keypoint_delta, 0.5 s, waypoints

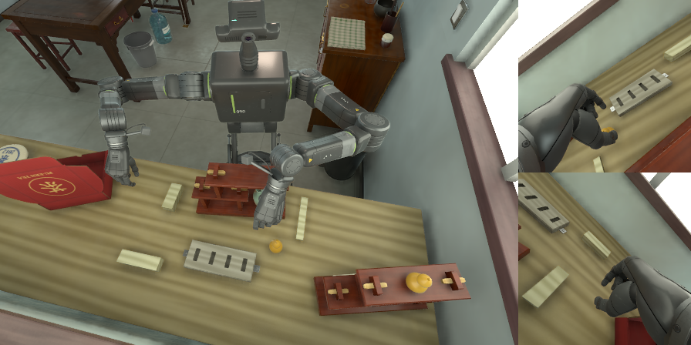R -454 780 440, 0 100 0, -6 0 -100, 13, tips 15 27 124, 15 66 125, 6 44 74, -10 40 66, -21 39 60. L -3 738 277, -15 99 6, 28 -1 96, 31, tips 15 -15 125, 15 -78 125, 7 -43 74, -10 -40 66, -21 -39 59. Base. Camera 947, -1 86 51, 100 1 0

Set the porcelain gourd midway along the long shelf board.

R500500500499500504499500495t500500500i500501500m500500499r500500500l500500500 L571613452485496503476495516t500500500i500500500m500500500r500500500l500500499 B500500500
